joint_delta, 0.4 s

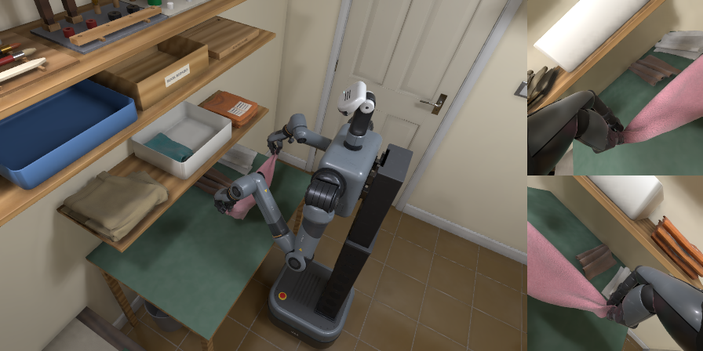R joints -1 33 -23 144 14 -96 34, 427 -182 262, -6 -2 -100, 99 12 -6, 0, tips 15 35 124, 24 52 125, 6 52 125, -13 48 121. L joints -5 16 -5 141 14 -100 10, 434 249 266, -7 0 -100, -99 11 7, 0, tips 16 -35 124, 24 -52 125, 6 -50 125, -13 -48 121. Torso joints 746. Base. Camera -58 998 1365, 29 -64 -71, -88 -47 7

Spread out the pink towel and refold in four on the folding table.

R486294530493401354346499t507537482i498478489m500487493r500500500 L507506494516512411515500t505465482i498524489m500511494r500500500
